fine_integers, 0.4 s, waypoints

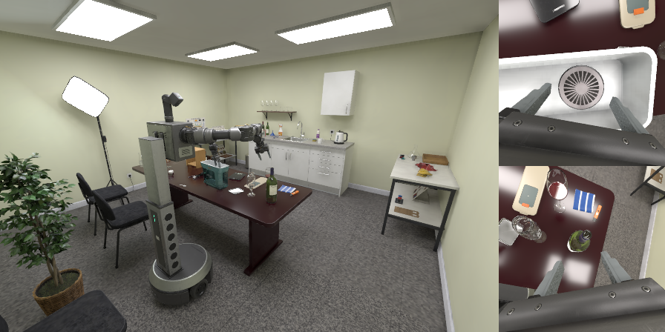R 579 -531 1191, 44 -8 -89, 43 -85 29, 70. L 603 85 998, 16 -7 -98, -40 -92 0, 110. Base. Camera -829 -1453 1634, 75 59 -29, 61 -79 -1
57853,-53131,119062,27791,7466,6224,6999,60350,8459,99848,30319,-6263,2660,10965,0,0,0

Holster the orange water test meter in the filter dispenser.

57816,-53122,119103,27787,7464,6230,6999,59920,8602,104980,30324,-6268,2639,10965,-9,0,-1
